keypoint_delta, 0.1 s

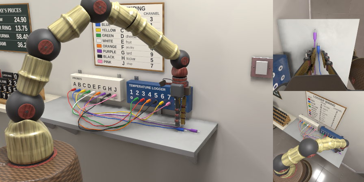R 176 503 1247, 0 100 0, -47 0 -88, 22. Base. Camera 549, -1 28 96, 100 3 0

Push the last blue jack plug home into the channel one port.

R499506500
